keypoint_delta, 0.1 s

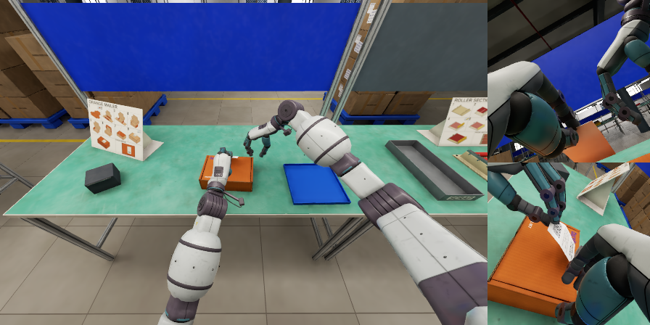R 62 530 597, -4 100 -5, -97 -3 24, 30, tips 21 33 153, 30 83 155, 6 84 154. L -68 508 537, 10 47 88, 3 88 -47, 0, tips 22 -49 152, 30 -65 154, 5 -66 154. Base. Head 0 45. Camera 689, 0 71 71, 100 0 0

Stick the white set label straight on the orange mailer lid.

R465502504t500500500m500499500 L500521502500509495500501500t501492498i500505498m501504498 B500500500
